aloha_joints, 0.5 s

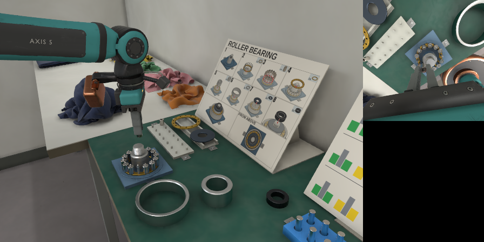R joints 14 2 102 0 76 -142, 660 -143 117, 1 1 -100, -78 -62 -1, 15. Camera 194 -679 486, 69 57 -45, 61 -79 -6
[0.236, 0.040, 1.775, 0.008, 1.318, -2.479, 0.14]

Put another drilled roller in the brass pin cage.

[0.319, -0.013, 1.901, 0.002, 1.250, -2.560, 0.08]
